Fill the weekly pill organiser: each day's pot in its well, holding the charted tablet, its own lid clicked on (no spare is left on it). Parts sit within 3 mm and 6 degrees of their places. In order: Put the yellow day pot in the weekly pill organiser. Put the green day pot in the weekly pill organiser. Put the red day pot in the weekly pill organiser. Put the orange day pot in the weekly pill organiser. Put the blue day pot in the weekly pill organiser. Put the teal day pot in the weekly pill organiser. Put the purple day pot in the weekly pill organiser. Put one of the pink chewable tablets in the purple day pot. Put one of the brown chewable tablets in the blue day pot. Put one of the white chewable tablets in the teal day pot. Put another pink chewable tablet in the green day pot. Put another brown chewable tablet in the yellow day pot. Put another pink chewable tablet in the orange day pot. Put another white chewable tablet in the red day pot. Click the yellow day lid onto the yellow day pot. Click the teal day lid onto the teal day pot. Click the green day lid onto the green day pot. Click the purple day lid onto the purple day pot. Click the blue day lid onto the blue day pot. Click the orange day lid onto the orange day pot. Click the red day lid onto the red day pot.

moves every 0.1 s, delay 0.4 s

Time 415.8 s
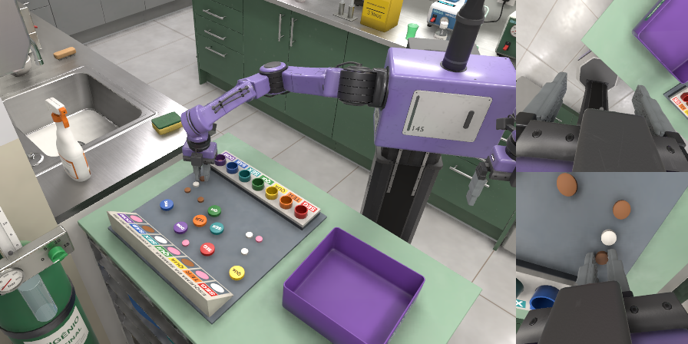C542 R461734504500600500401500517018e517680566 L627662408500600500402500518094e686598467

R509466502
R520460504
R536466508
R548477511500500500500
R553490512
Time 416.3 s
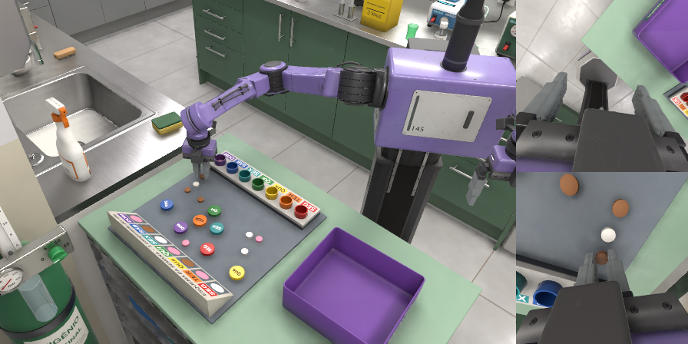C542 R461731504500600500401500516018e517679566 L627662408500600500402500518094e686598467

R550497512e528502527
R539503509
R527507506
R516507503
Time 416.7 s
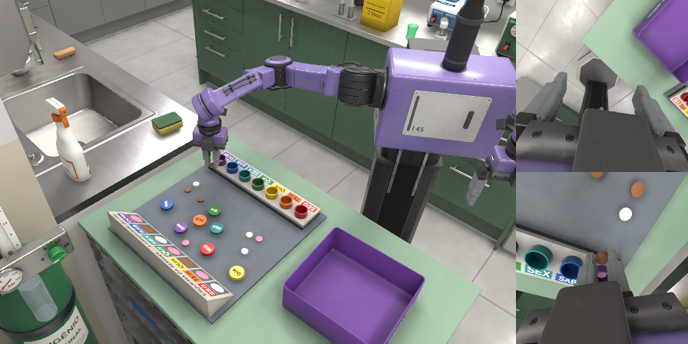C542 R471721506499600500401499516018e521677571 L627662408500600500402500518094e686598467

hold
hold
hold
hold
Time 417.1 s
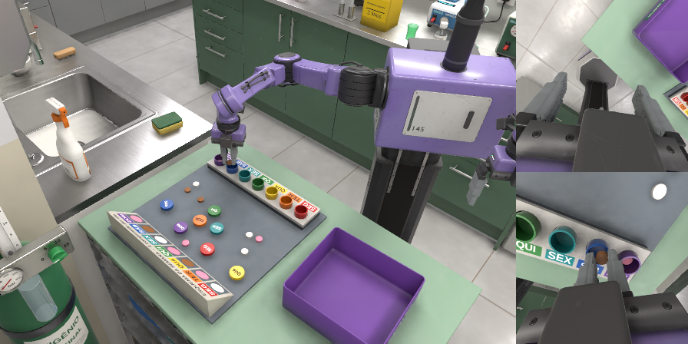C542 R483722509499600500401499516018e528678578 L627662408500600500402500518094e686598467

R500503501
R500505501
R500507501
R500507501
hold
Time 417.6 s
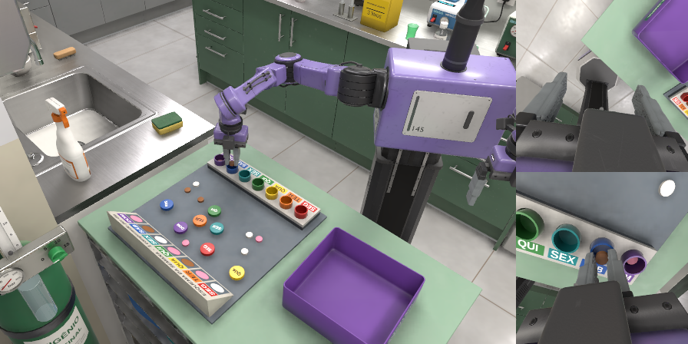C542 R484722509500600500401500516018e529678579 L627662408500600500402500518094e686598467

R500504500500500500512
hold
hold
hold
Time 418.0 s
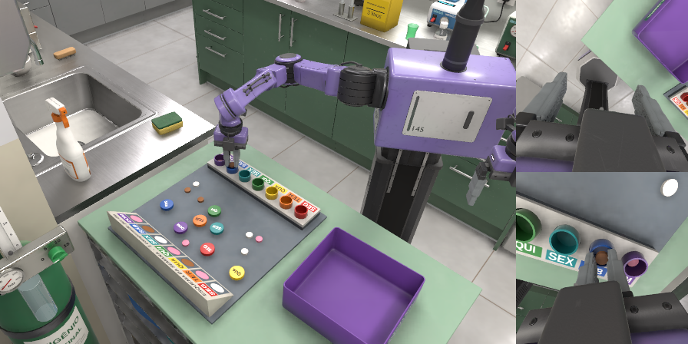C542 R484724509500600500401500516018e530679579 L627662408500600500402500518094e686598467

R501499500
R501494500
R501489500
hold
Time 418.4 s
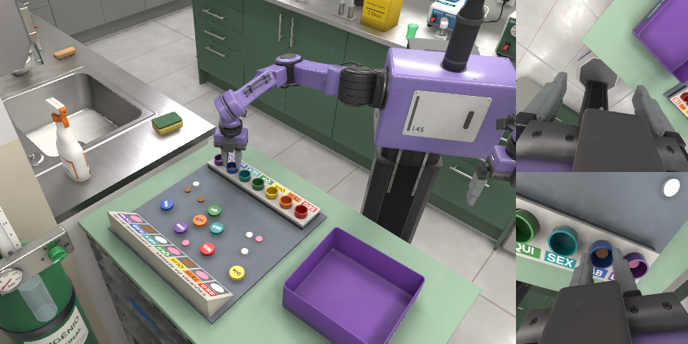C542 R484725509500600500401500516030e530680579 L627662408500600500402500518094e686598467

R500493500
hold
hold
hold
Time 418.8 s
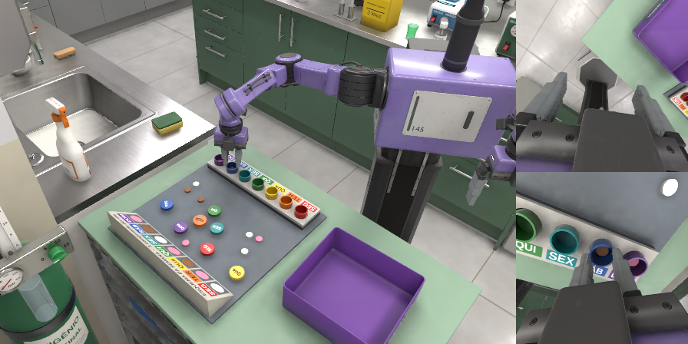C542 R484723509500600500401500517030e530679579 L627662408500600500402500518094e686598467

R488500495
R475500489e483502485
R456500481e470500472
R443500476e464499463
R438502473
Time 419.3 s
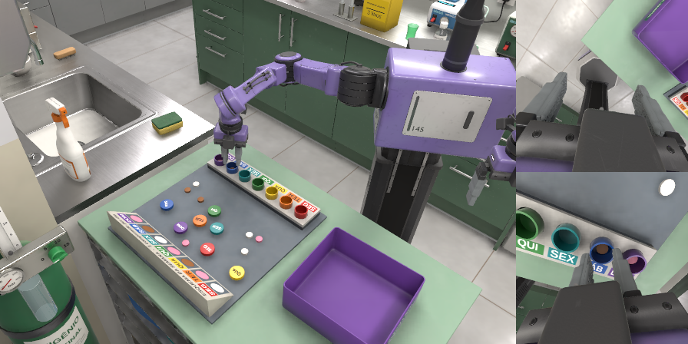C542 R484722509500600500401500516030e529678579 L627662408500600500402500518094e686598467

R440504474
R454510480
R469515487
R484514494
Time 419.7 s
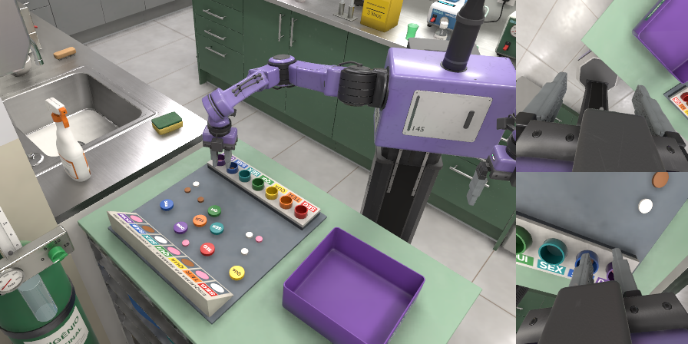C542 R474722505501600500401501516030e522678572 L627662408500600500402500518094e686598467

hold
hold
hold
hold
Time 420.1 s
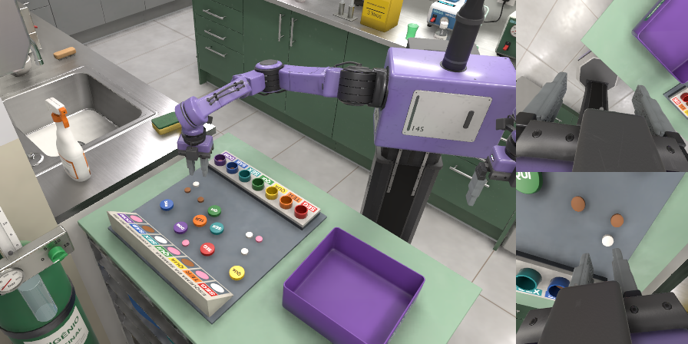C542 R458725498501600501401501516030e513676561 L627662408500600500402500518094e686598467

R500509499
R499517499
R499521500
R500520500
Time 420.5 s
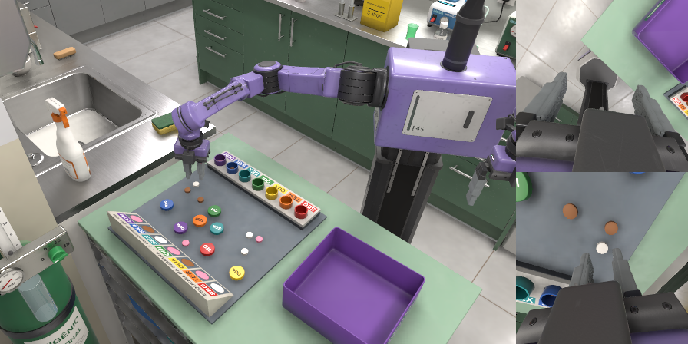C542 R457727498500600500401500516030e512676560 L627662408500600500402500518094e686598467

R500513500
hold
hold
R500501500500500500485
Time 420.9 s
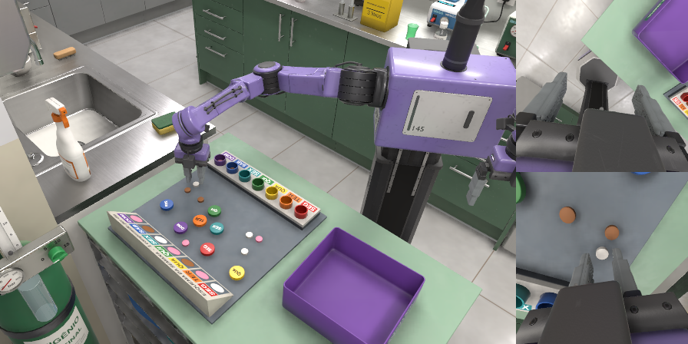C542 R456732497500600500401500516030e512677559 L627662408500600500402500518094e686598467

Re501504500
hold
hold
R500498500
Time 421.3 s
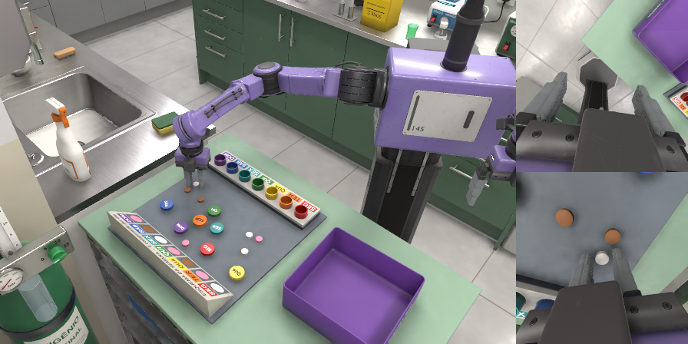C542 R456734497500600500401500516029e512677559 L627662408500600500402500518094e686598467

R500489500
R502477500
R513464501
R526459502
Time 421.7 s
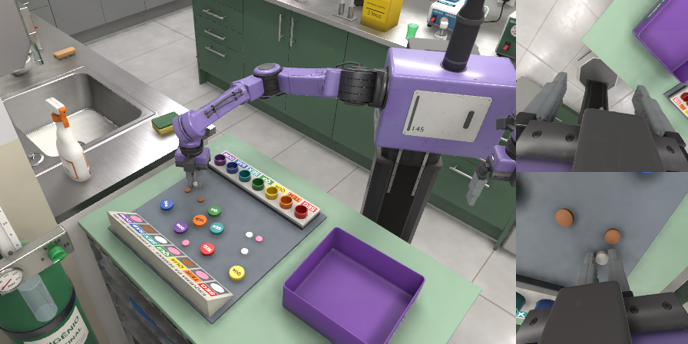C542 R456734497500600500401500516018e512678559 L627662408500600500402500518094e686598467

R543466503
R557479504500500500500e520500528
R566490504e524504530
R569497505
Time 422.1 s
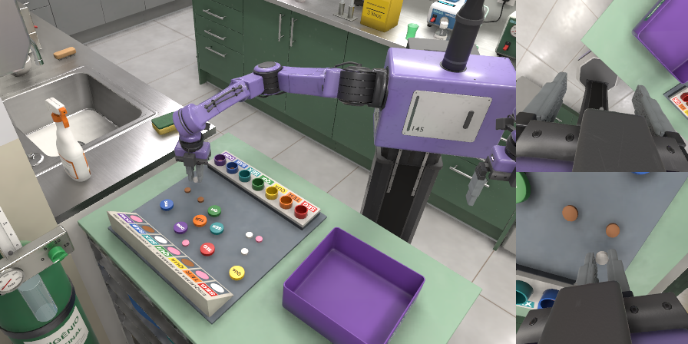C542 R458727497500600500401500516018e513677560 L627662408500600500402500518094e686598467

R566500505
R559502504
R546505503
R532507502
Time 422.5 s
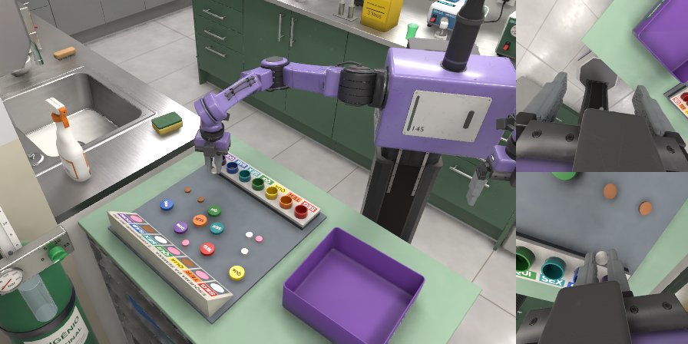C542 R474720498499600500401499517018e518676568 L627662408500600500402500518094e686598467

R519507501
hold
hold
hold
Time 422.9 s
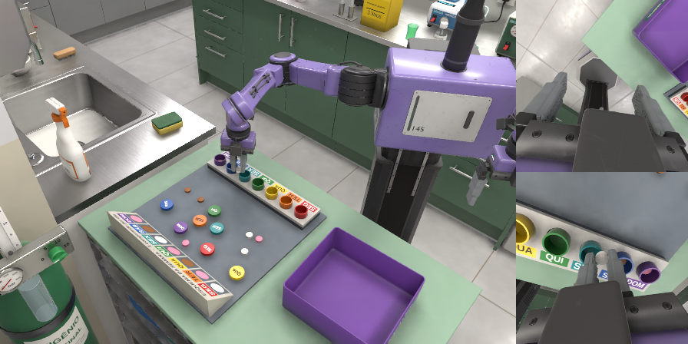C542 R491721499499600500401499516018e525676575 L627662408500600500402500518094e686598467

hold
R500502500
R500505500
R499507500
R500507500
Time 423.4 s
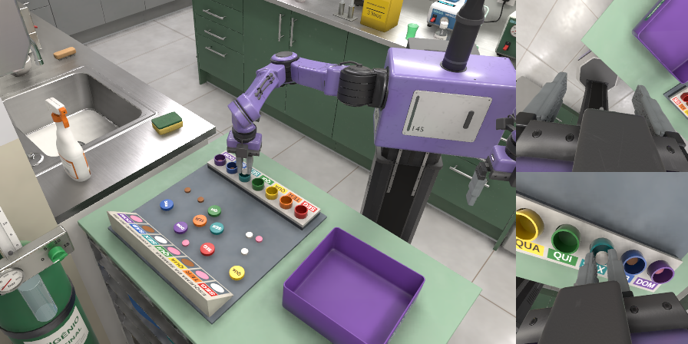C542 R494722500500600500401500517018e526677577 L627662408500600500402500518094e686598467

R500505500
R500503500500500500512
R500502500
hold
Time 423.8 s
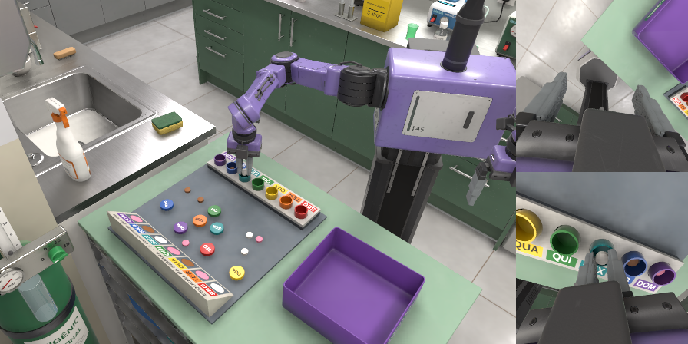C542 R494724500500600500401500516018e526677577 L627662408500600500402500518094e686598467

hold
R500499500
R501494500
R501489500e499499499
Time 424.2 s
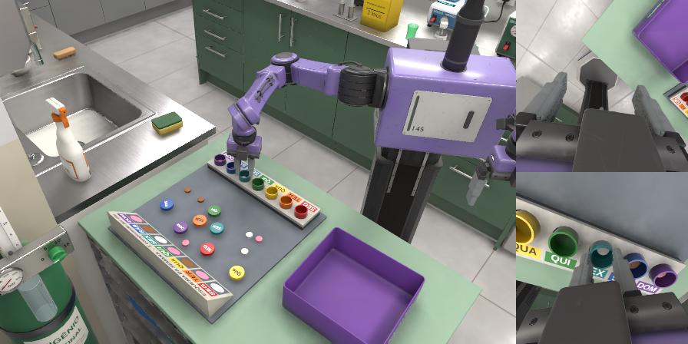C542 R494725500500600500401500516030e527677577 L627662408500600500402500518094e686598467

hold
R500493499
hold
hold
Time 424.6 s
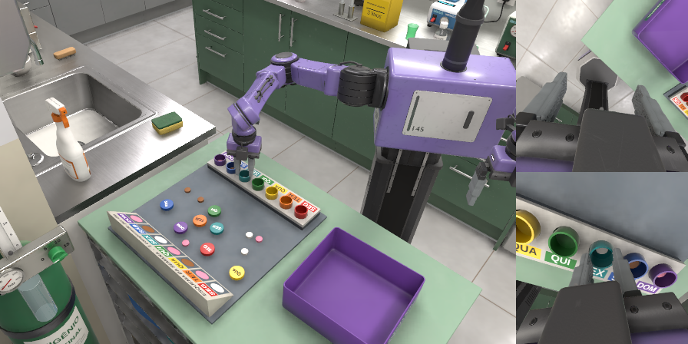C542 R494724500500600500401500516030e527677577 L627662408500600500402500518094e686598467

hold
hold
R500500500500492500497
R499500499500484500496
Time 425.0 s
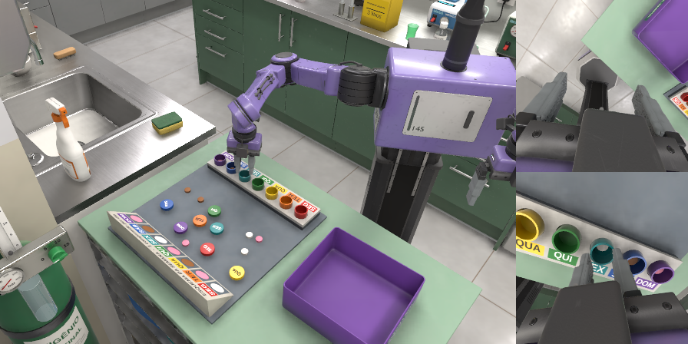C542 R494722499500600500401500516030e526677576 L627662408500600500402500518094e686598467

R498500498500476500500
R498500498500473500500
R498500498500472500500
R499500497500473500496e499510496
R499500497500473500500
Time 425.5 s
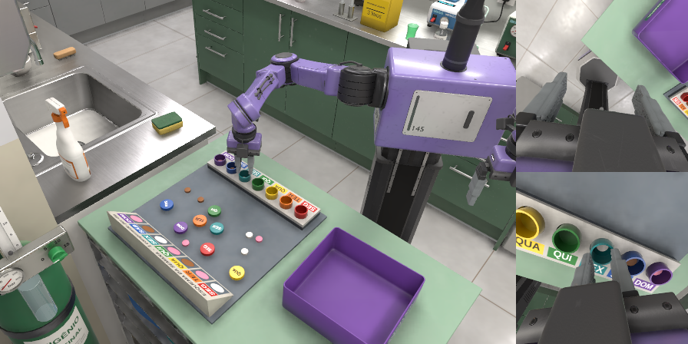C542 R494722499500600500401500511026e526677576 L627662408500600500402500518094e686598467

R499501497500473500500
R499501498500472500500
R498501498500472500500
R498500498500472500500e500510496
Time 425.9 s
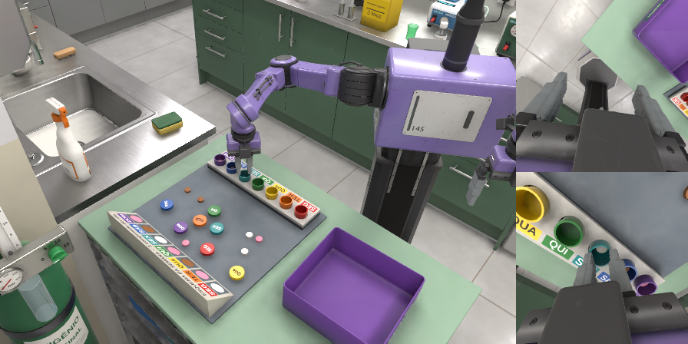C542 R494722499500600500402500482022e526679575 L627662408500600500402500518094e686598467

R498500497500473500497
R499500497500473500500
R499500497500473500500
R499500498500473500500
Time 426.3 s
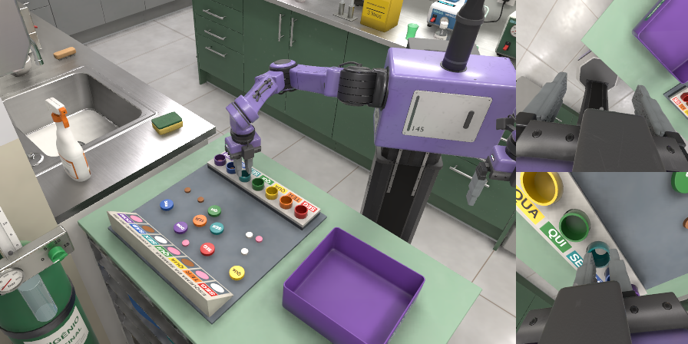C542 R493723498500600500411500455022e525682574 L627662408500600500402500518094e686598467

R498500498500474500500e500511495
R499501499500481500500
hold
R500500499500495500500
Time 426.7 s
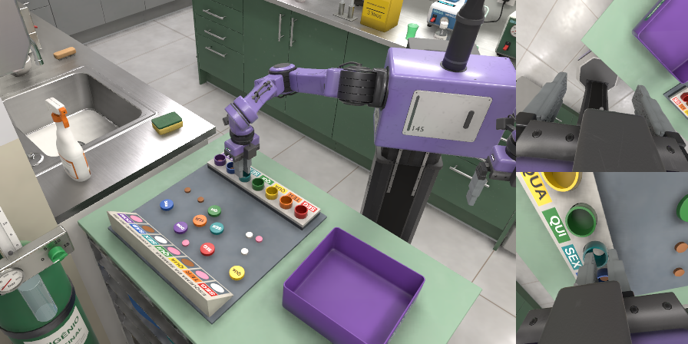C542 R493723497500600500428500431019e525685572 L627662408500600500402500518094e686598467

hold
hold
hold
R500504500
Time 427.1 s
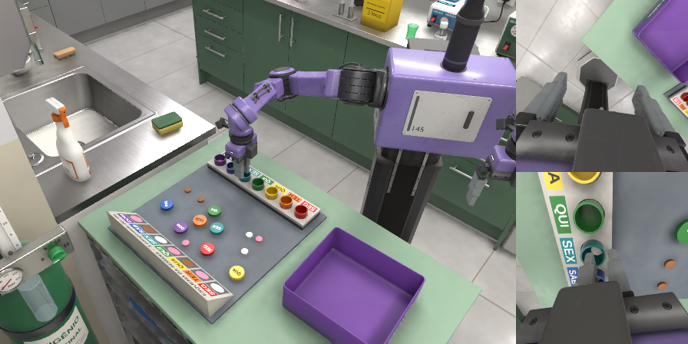C542 R492723497500600500445500416019e525688571 L627662408500600500402500518094e686598467

R500509500
R500512500
R500513499
R499512499
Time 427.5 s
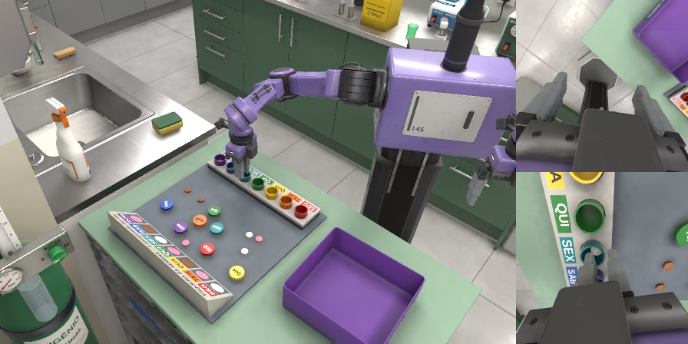C542 R492723496500600500447500415019e525688571 L627662408500600500402500518094e686598467

R499511498
R499508499
R500507499
hold
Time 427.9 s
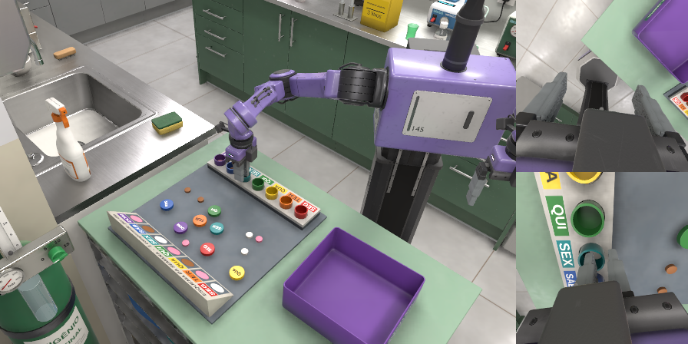C542 R492726496500600500447500415019e526689571 L627662408500600500402500518094e686598467

hold
R501501501
R501501503
R502501504
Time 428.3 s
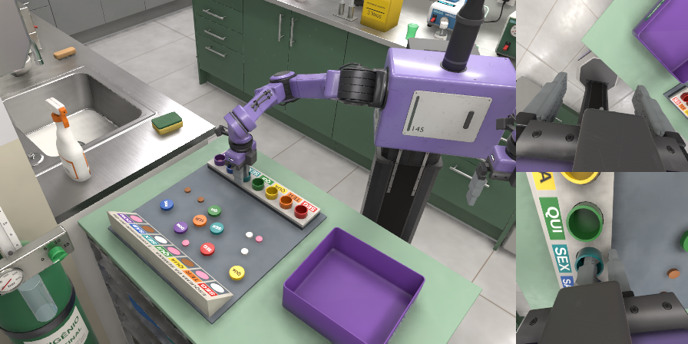C542 R492729496500600500447500415019e526691570 L627662408500600500402500518094e686598467

R502501505
hold
hold
R500498501
R500496500
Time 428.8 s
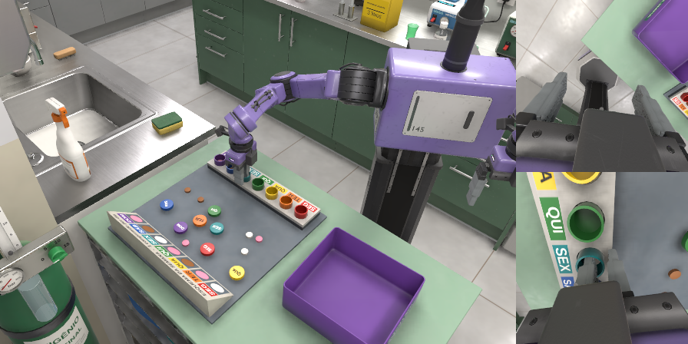C542 R492729496500600500447500415019e527691571 L627662408500600500402500518094e686598467

R500492499
R500489498
R500485498
R500483499500500500511e495493499
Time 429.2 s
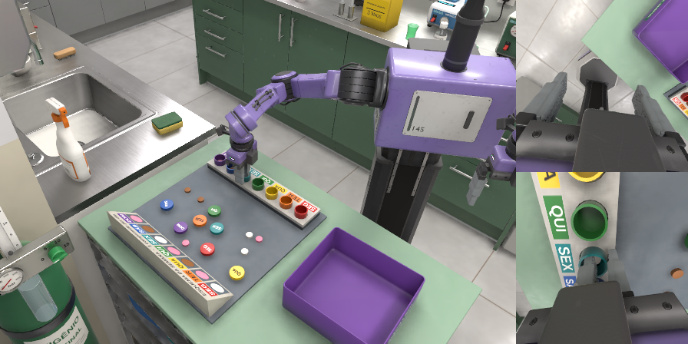C542 R492729497500600500447500415019e528691571 L627662408500600500402500518094e686598467

R503485505
R507488510
R507493511
hold
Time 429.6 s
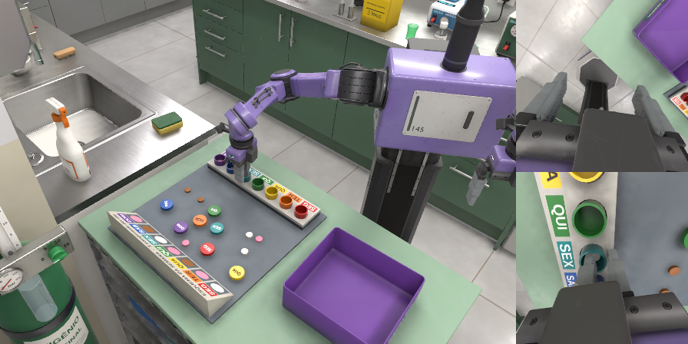C542 R492726497500600500447500415019e526689571 L627662408500600500402500518094e686598467

hold
hold
hold
hold
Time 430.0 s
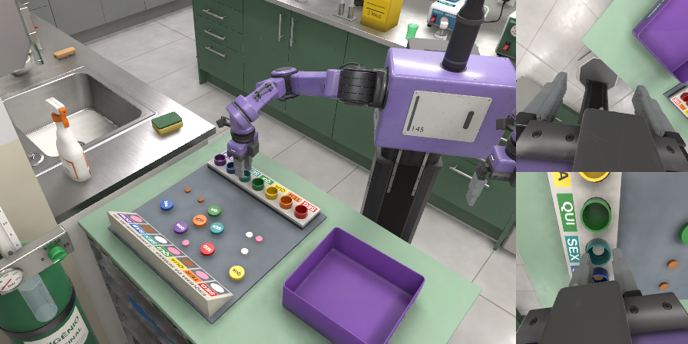C542 R494722499500600500446500416030e527688573 L627662408500600500402500518094e686598467

hold
hold
R494500491500506501497
R488500481500513501497
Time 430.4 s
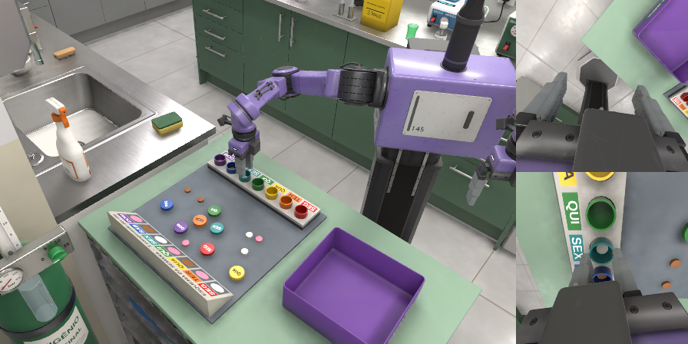C542 R494722499500600500447500415030e528688573 L627662408500600500402500518094e686598467

R481500471500519500500
R478500465500523500500
R476500462500525500500e469485469
R476500461500525501500e470485466
